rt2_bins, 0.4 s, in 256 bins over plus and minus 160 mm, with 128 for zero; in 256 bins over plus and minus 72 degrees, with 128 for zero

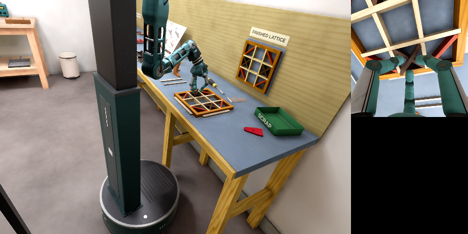R 366 -18 913, 3 -2 -100, -56 83 -4, 29, tips 0 -22 153, 20 11 153, -20 11 153. Base. Camera -420 -732 1393, 56 62 -55, 78 -62 10

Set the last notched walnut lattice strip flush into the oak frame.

0 133 121 126 125 127 128 202 128 129 128 127 128 128 129 127 128 128 128 128
